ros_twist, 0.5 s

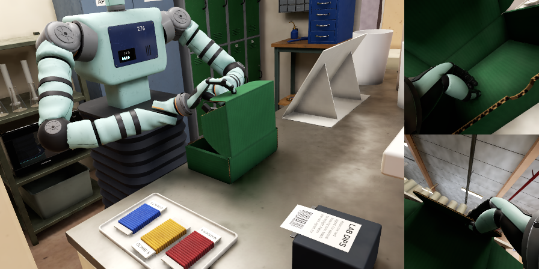R 500 -26 218, 84 48 -25, 29 0 96, 1, tips 12 37 102, 18 48 105, 5 52 106. L 463 59 16, 7 -20 -98, -100 -1 -7, 10, tips 13 -28 105, 18 -51 106, 3 -51 105. Base. Camera 1008 -653 456, -65 65 -39, 73 68 -9

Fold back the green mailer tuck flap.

right_twist: {linear: {x: -0.035, y: -0.001, z: -0.030}, angular: {x: -0.01, y: 0.31, z: -0.01}}
right_gripper: {position: 0.009}
right_thumb: {thumb_x: 0.000, thumb_y: -0.030, thumb_z: 0.006}
right_index: {index_x: 0.001, index_y: 0.024, index_z: 0.002}
right_middle: {middle_x: -0.001, middle_y: 0.019, middle_z: 0.001}
left_twist: {linear: {x: 0.000, y: 0.000, z: -0.001}, angular: {x: 0.00, y: 0.00, z: 0.00}}
left_gripper: {position: 0.015}
left_thumb: {thumb_x: 0.000, thumb_y: 0.000, thumb_z: 0.000}
left_index: {index_x: 0.000, index_y: 0.000, index_z: 0.000}
left_middle: {middle_x: 0.000, middle_y: -0.002, middle_z: 0.003}
cmd_vel: {linear: {x: 0.000, y: 0.000}, angular: {z: 0.000}}
